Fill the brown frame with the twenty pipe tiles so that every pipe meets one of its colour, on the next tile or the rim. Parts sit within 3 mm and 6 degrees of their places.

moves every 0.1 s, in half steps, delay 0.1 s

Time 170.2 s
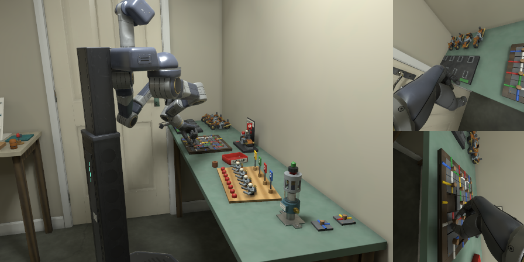C515 R494639688542587474551501586007t516531624i516562625m507545565r490543557l479541552e499559619 L460605752500600500450500413020t515478625i515428626m506456574r490460566l479460559e403599684

R501476494500502500500t499493500m500499505r500497504e506480501
R510474483501506502500t499494500i499505500m500501505r500497504l500499505
R520476466503512505500i500502500m499500506r500499502
R535472449503520508500i500501500r500500502l501500504
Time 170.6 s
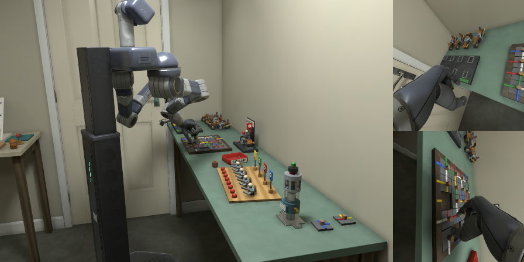C515 R495635685540588474553501585019t515524624i515570625m507544570r490540561l478539556e502555619 L459605752500600500450500413020t515478625i515428626m506456574r490460566l479460559e403599684

R549466431504528509500r500500502e568480464
R560464411507536510500m500500502r500499503e579474452
R568464398508540511500r500500502l500500501e587478433
R573466392509542513500r500500502e587484419
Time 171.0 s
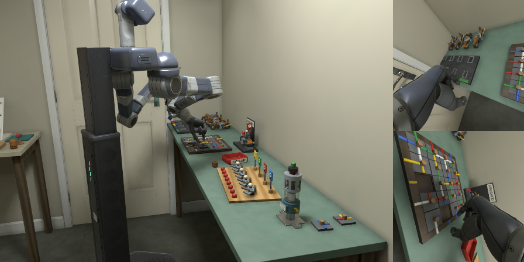C515 R506628669527591470571502570020t515523624i515571625m506543574r490540564l479540559e517551610 L460605752500600500450500413020t515478625i515428626m506456574r490460566l479460559e403599684

R574468389510544510500e582484408
R574472389511544509500r500500501e573488399
R574474389511542509500e565488391
R574474389511542509500e553490384
